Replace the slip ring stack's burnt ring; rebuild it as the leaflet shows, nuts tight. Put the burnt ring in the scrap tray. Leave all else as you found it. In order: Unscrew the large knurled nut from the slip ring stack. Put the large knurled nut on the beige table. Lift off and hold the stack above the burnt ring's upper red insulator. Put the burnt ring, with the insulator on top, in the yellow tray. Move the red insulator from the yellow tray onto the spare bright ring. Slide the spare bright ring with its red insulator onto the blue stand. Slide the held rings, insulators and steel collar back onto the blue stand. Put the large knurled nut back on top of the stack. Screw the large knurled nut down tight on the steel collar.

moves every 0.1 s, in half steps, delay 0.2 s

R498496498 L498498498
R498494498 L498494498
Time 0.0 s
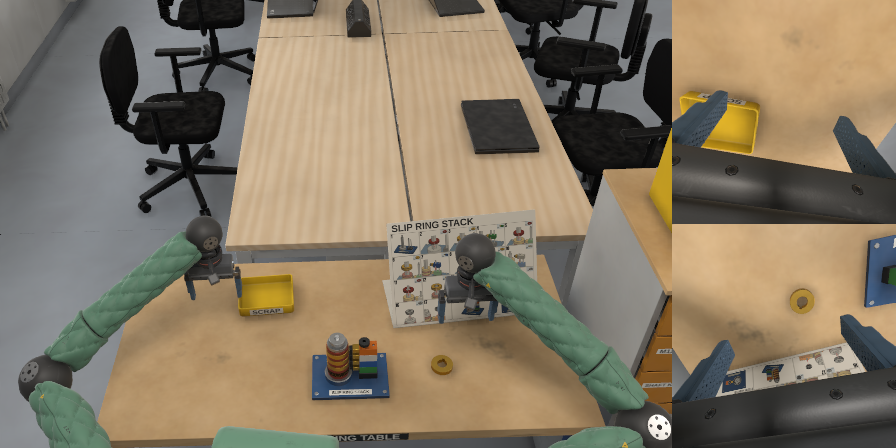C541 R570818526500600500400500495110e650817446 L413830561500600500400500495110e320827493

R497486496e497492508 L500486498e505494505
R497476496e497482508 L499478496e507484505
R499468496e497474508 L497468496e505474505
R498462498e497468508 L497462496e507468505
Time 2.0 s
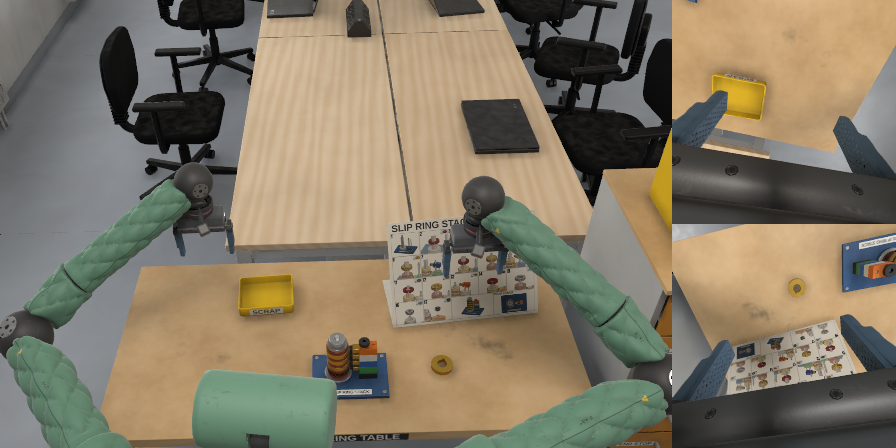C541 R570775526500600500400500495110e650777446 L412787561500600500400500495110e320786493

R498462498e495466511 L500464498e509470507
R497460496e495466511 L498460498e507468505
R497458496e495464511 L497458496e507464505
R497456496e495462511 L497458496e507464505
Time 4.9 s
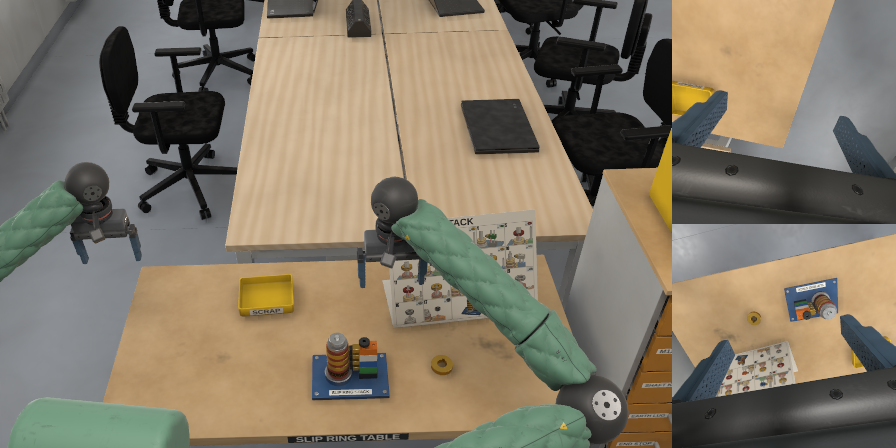C541 R520757498500600500400500496110e602757418 L363769533500600500400500496110e272767466

hold
hold
hold
hold
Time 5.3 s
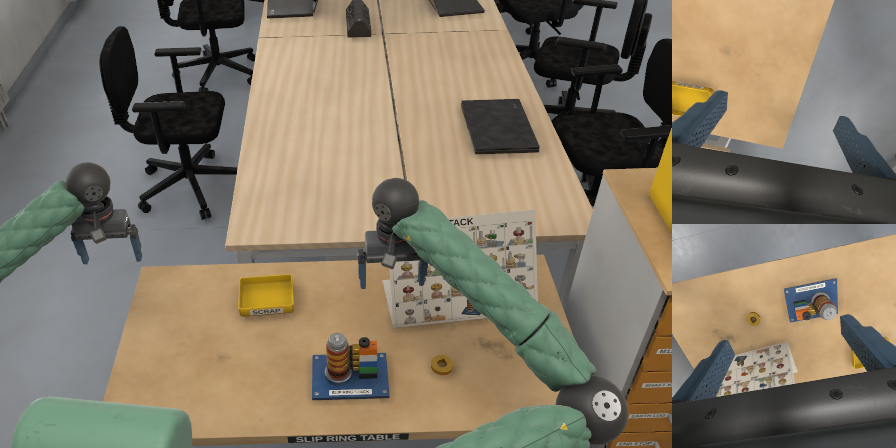C541 R522758498500600500400500496110e602757418 L365770534499600500400499496110e271767466

hold
hold
R500498498 L500498498 E498499
E483494
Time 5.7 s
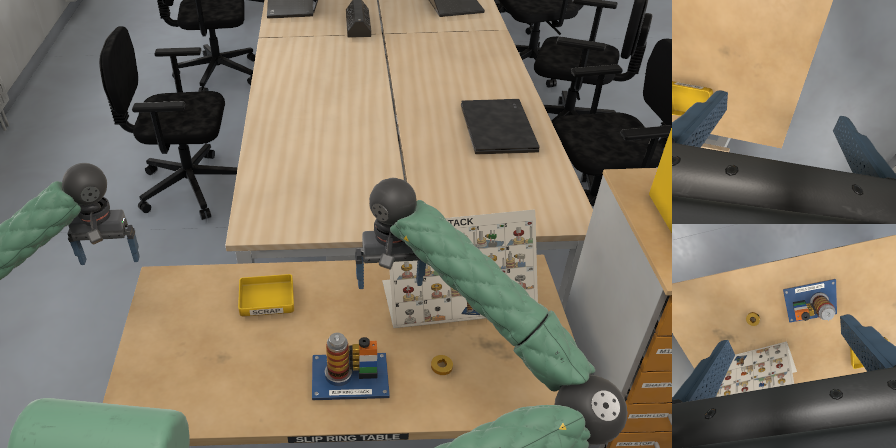C541 R521758498500600500400500495110e602757418 L364769533500600500400500496110e272767466

E458486
E438479
E436478
E455484
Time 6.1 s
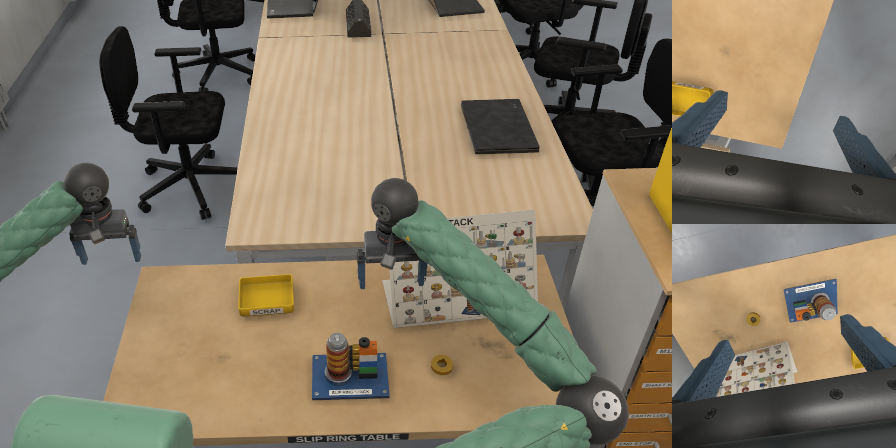C541 R521758498500600500400500496110e602757418 L364769533500600500400500496110e271767465

hold
hold
hold
hold
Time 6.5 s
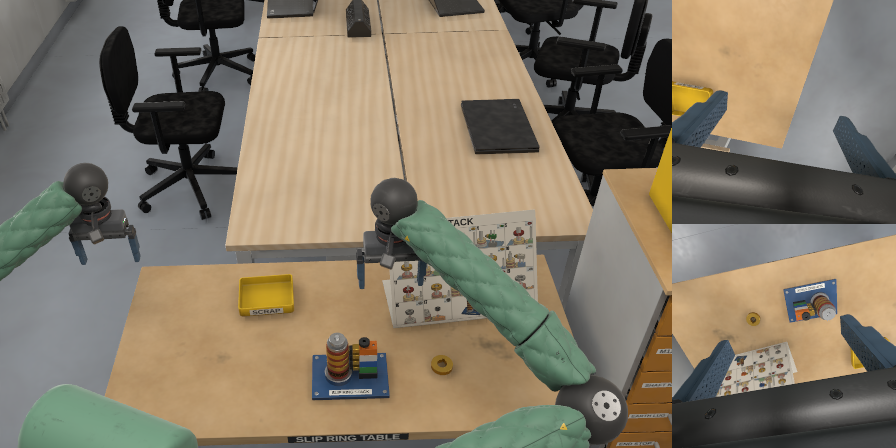C541 R521758498500600500400500496110e602757418 L364769533500600500400500496110e271767466

hold
hold
R496500500500510500460
R493508503500524500460
R486518508500542500460
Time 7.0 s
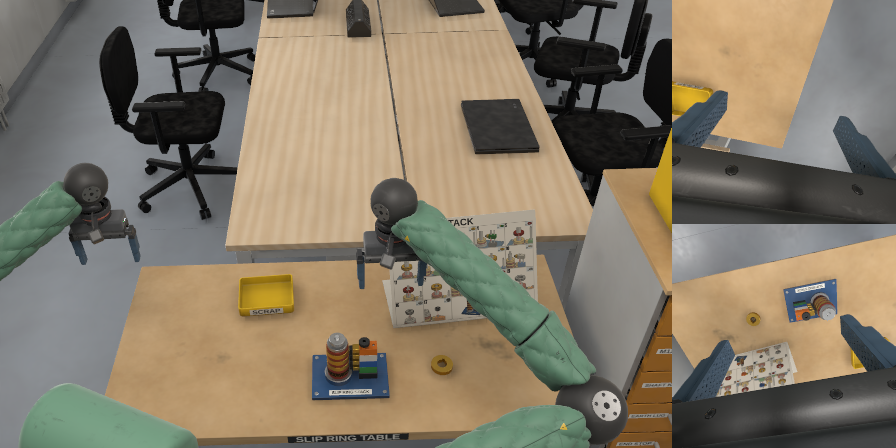C541 R521758498500600500400500499110e602757418 L364769533500600500400500496110e271767466

R482526513500562500460
R478532519500580500475
R477536522500590500500e489506525
R475540522500594500500e489504525
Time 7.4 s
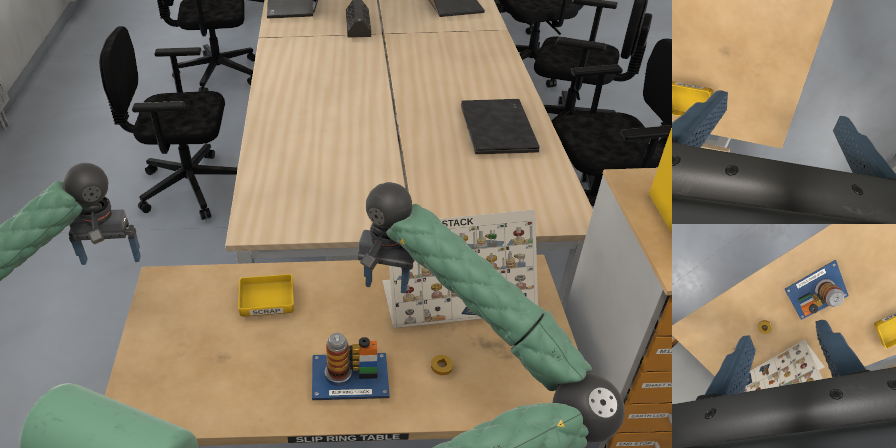C541 R517765502500600500414500551049e601759420 L364769533500600500400500496110e271767466

R474538521502596499500
R476538520502594499500
R476540520500594500500
R474540521500596500500
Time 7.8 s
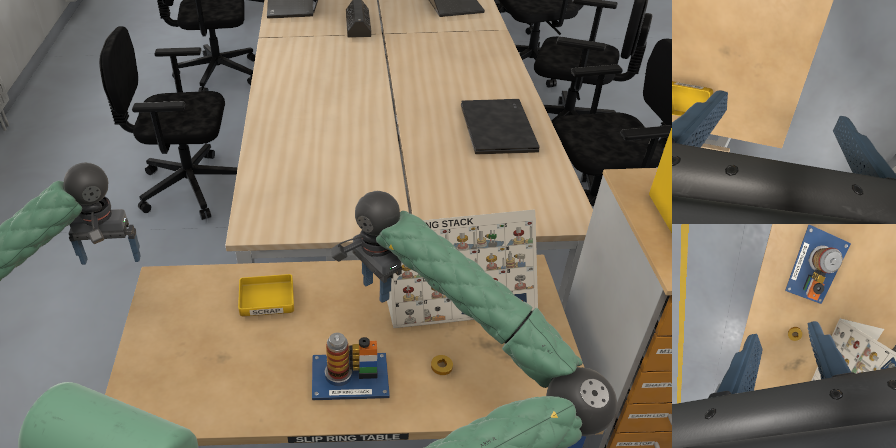C541 R513774507500600500461500592049e599760424 L364769533500600500400500496110e271767465

R475538522502594499500e485508529
R475540522500596500500e486508528
R474538521500594500500e484512532
R474538521502594499500e482512532
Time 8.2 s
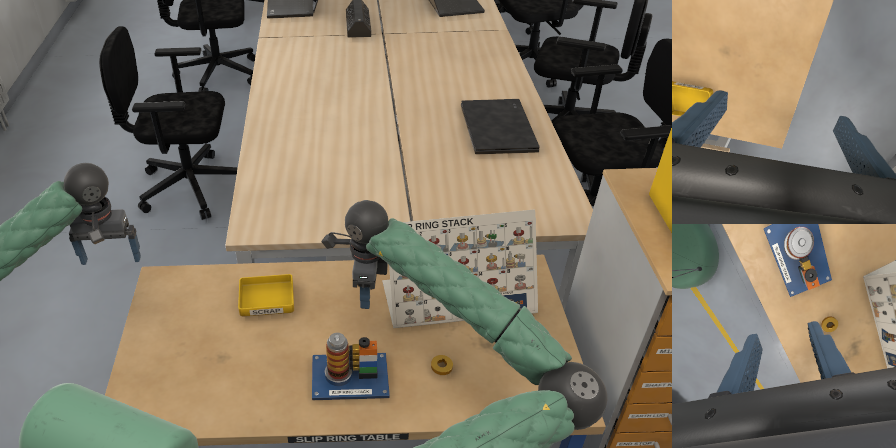C541 R508783512500600500533500594049e597762429 L364770533500600500400500496110e271767466

R475540522502596499500
R477538522500594500500
R474540521500596500500
R477540522502594499500
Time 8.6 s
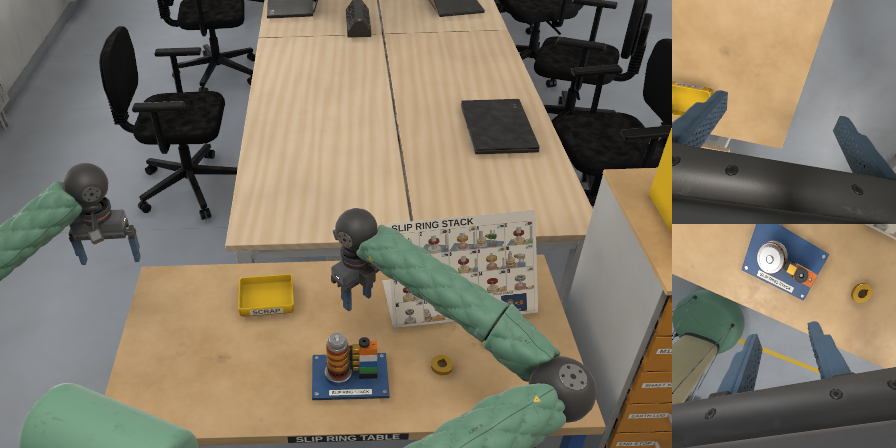C541 R502794518500600499591500541049e594764434 L364769533500600500400500496110e271767466

R475540522502596499500e478514534
R474538521500596500500e476514535
R476538520500596500500e479514531
R475540522502596499500
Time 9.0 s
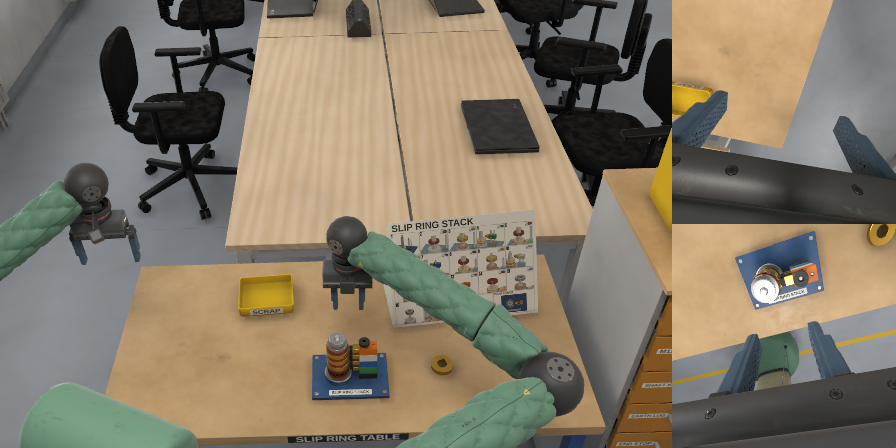C541 R497804524500600499595500469049e590767439 L364769533500600500400500496110e271767466

R475538522502594499500
R475540522500596500500
R477540522500596500500
R480534518500584500500
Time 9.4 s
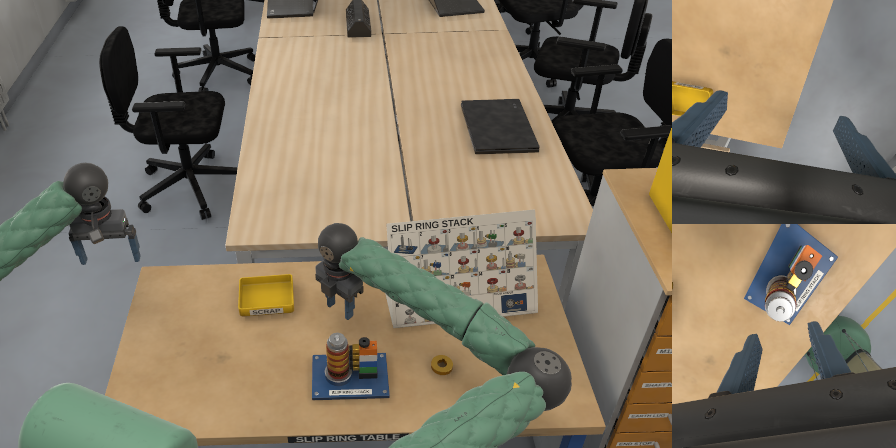C541 R493812529500600500557500418049e587771445 L364769533500600500400500496110e271767466

R481528515500572500500e478514528
R484518509502550499500
R491508504502530499500
R496502500500514500500
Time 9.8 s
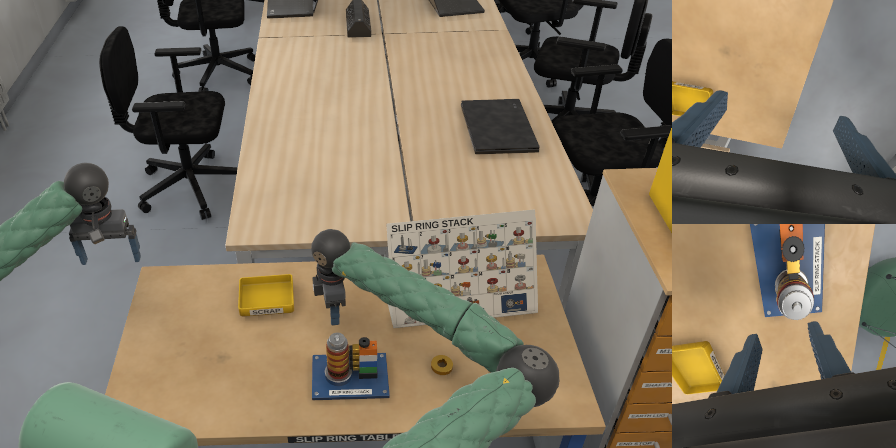C541 R489820533500600500504500400049e584773448 L364769533500600500400500496110e271767466

hold
hold
hold
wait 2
R496494495
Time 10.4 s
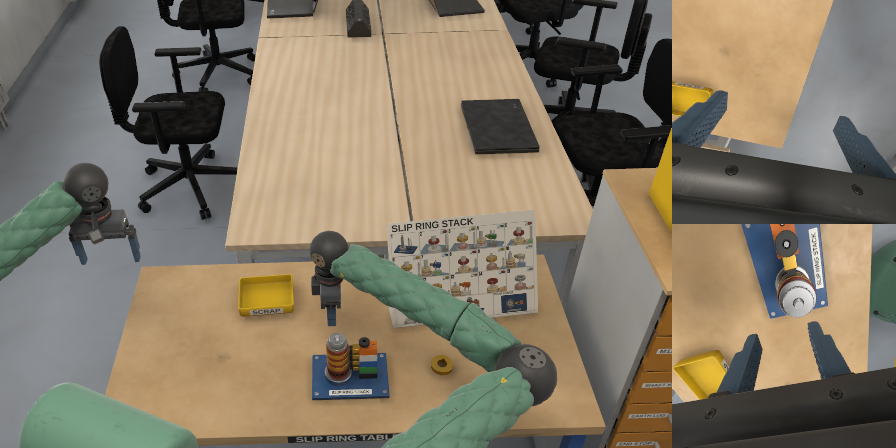C541 R489820533500600500501500400049e583774449 L364769533500600500400500496110e271767466

R496492495
hold
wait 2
R500506491
R506518484
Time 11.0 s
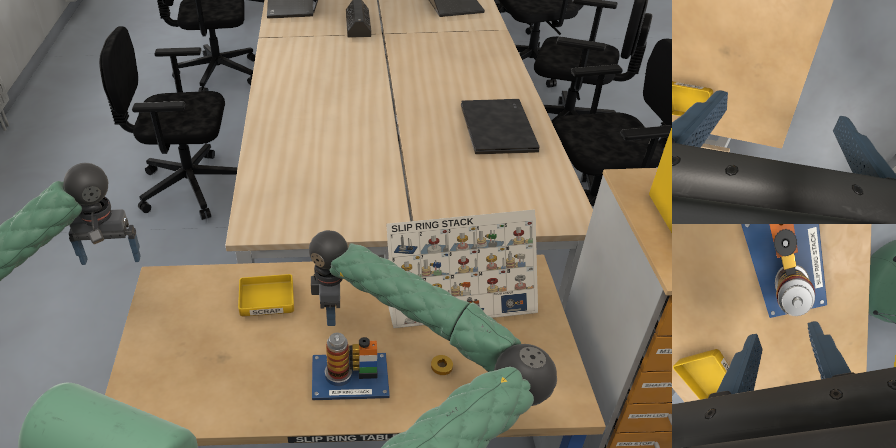C541 R488819533500600500501500400049e583774449 L364769533500600500400500496110e271767466

R513538474
R515554471
R511556480
R502552490
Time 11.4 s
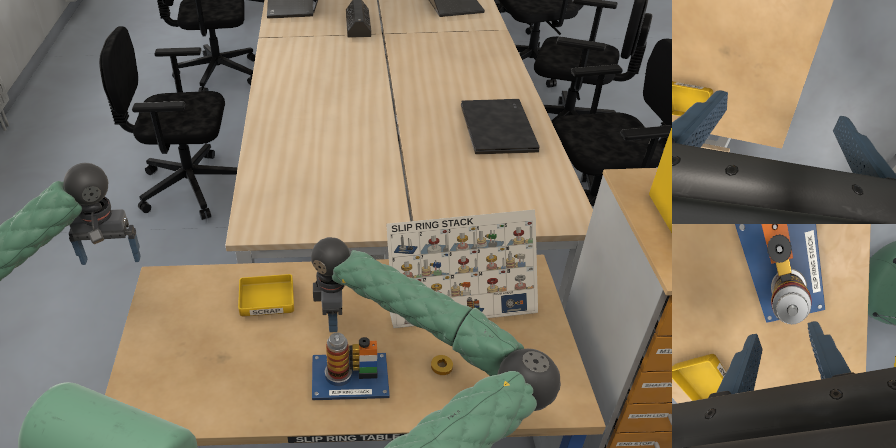C541 R491828528500600500501500400049e586777445 L364769533500600500400500496110e271767466

R498536496
R497524497
R497508499
hold
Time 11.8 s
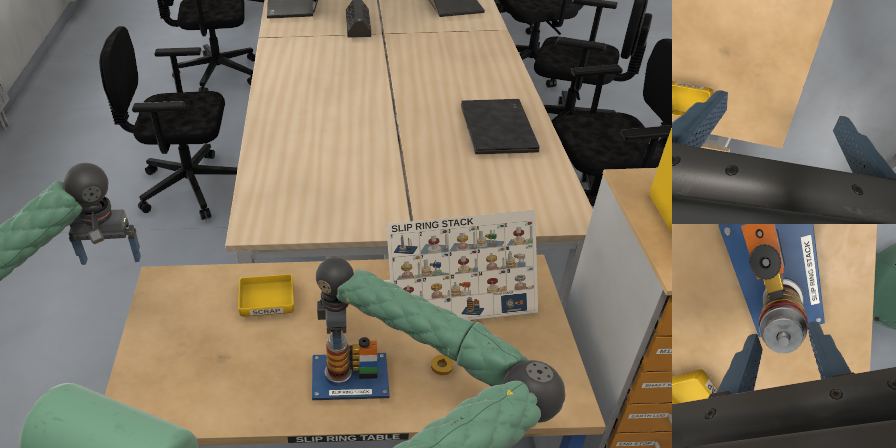C541 R491837527500600500501500400049e587780443 L364769534500600500400500496110e271767466

hold
R498496496500500500460
R498496496500500500460
R499496498502500499460
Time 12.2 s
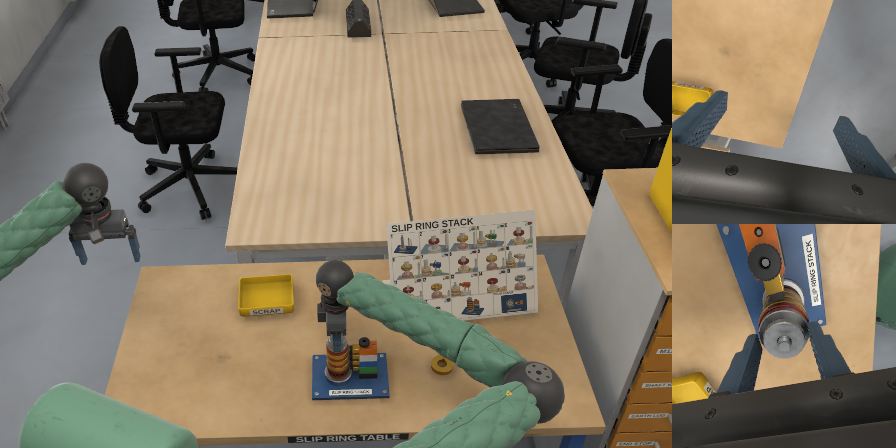C541 R491838527500600500501500400049e587780443 L364769533500600500400500496110e271767466

R497496499502500499460
R498496496500500500490
R498496496500500500490
R498496496500500500490
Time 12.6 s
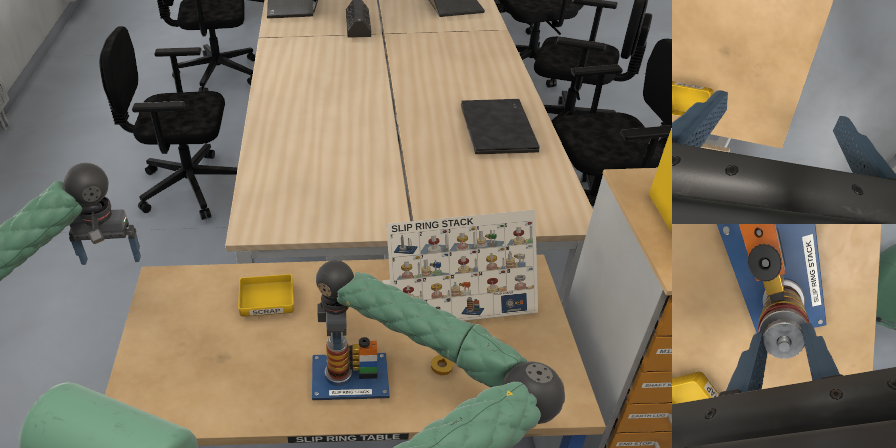C541 R491838527500600500501500400037e587780443 L364769533500600500400500496110e271767466

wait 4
R497496497500474500500e491496513
R497496497500444500500
R498496496500422500500
R498496496500408500500
R498496496500402500500
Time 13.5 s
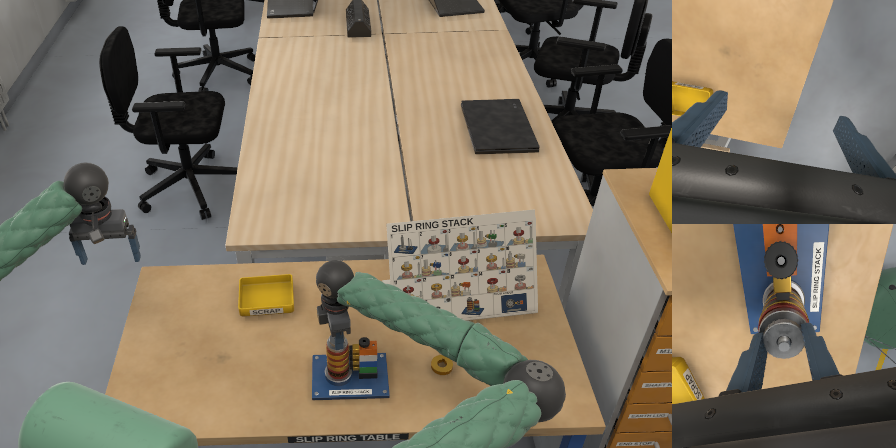C541 R491838527500600500536500407037e587779443 L364769533500600500400500496110e271767466

R498496496500402500500e492494512
R498496496500416500500
R498496496500438500515
R498496496500462500512
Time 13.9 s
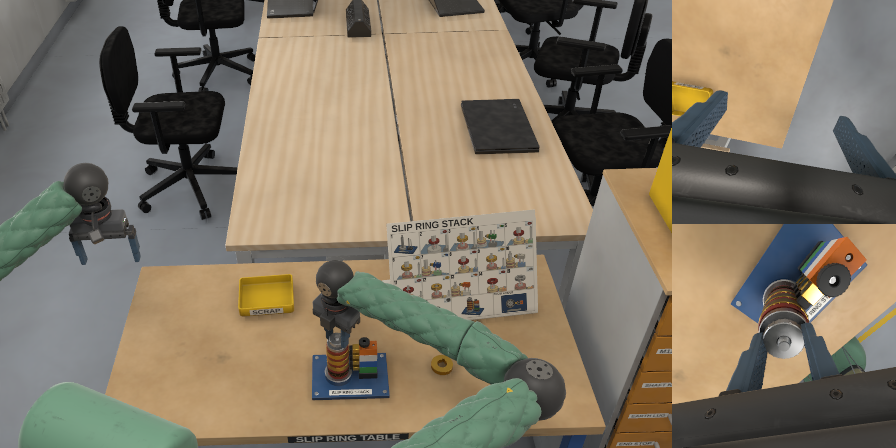C541 R491838527500600500587500451037e587778444 L364769533500600500400500496110e271767466

hold
hold
R498496501
R505496511
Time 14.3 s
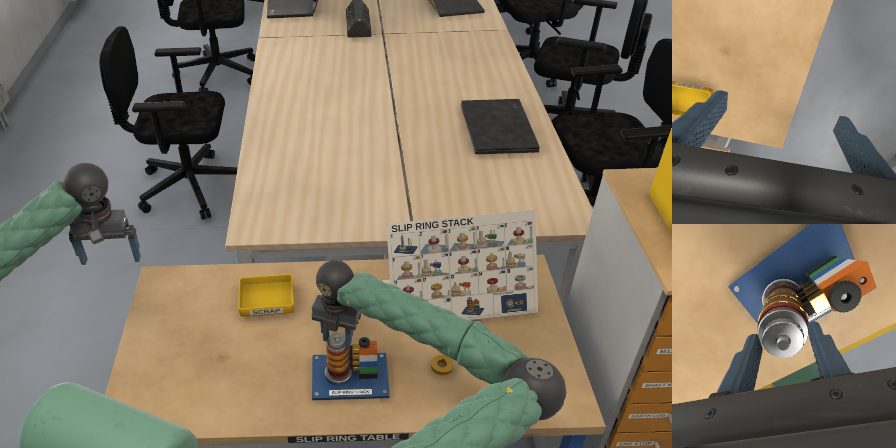C541 R492837527500600500594500467049e587778443 L364769533500600500400500496110e271767466

R512494521
R519494522
R522494519
R515496509
